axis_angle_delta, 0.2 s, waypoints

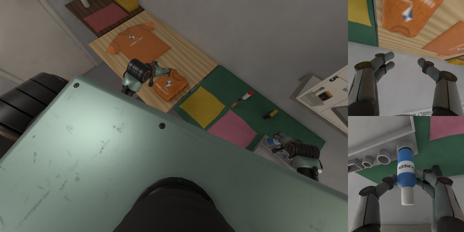R 438 -517 121, 44 -29 -85, 57 82 2, 32, tips 0 -25 145, 12 24 146, -12 25 147. L 485 277 275, 71 0 -71, 0 100 0, 50, tips 0 34 146, 12 -33 147, -12 -33 147. Base. Camera 99 21 817, 28 14 -95, 43 -90 0

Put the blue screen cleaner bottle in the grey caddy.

right position: 0.0 0.0 -1.3; rotation: -0.96 -0.19 0.20 0.1; gripper: 1.8; thumb: 0.0 1.3 -0.4; index: 0.0 -1.1 -0.3; middle: 0.0 -1.1 -0.3
left position: 0.0 0.0 0.0; thumb: 0.0 0.0 0.0; index: 0.0 0.0 0.0; middle: 0.0 0.0 0.0
base: 0.0 0.0 0.0
